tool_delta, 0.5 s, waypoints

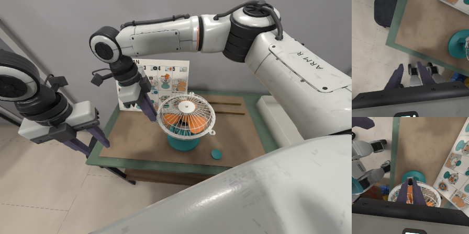R -90 357 293, 24 97 -1, 1 1 100, 15. L -259 361 164, 0 100 0, 91 0 42, 49. Base. Head -21 51. Camera 582, 0 78 63, 100 0 0

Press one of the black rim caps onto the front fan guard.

R503501511500500500485 L500500500499500500500 B499500500
